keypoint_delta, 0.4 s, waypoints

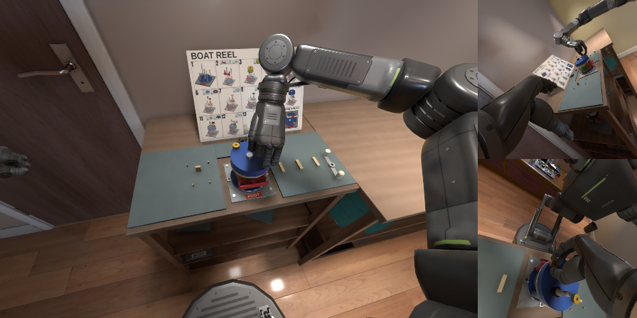R 86 329 292, -2 100 5, -10 4 -99, 11, tips 14 34 124, 24 60 125, 6 59 125, -10 40 62, -21 39 56. L -405 274 146, 40 86 31, -68 50 -53, 96, tips 15 12 123, 21 -106 124, 4 -106 125, -13 -107 122, -28 -104 102. Base. Head -13 40. Camera 461, 3 76 65, 100 -4 0

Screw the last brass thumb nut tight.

R502500499513502481485499520t504519494i498489496m499490496r500501496l500500497 L500500500500500501500500501 E499500
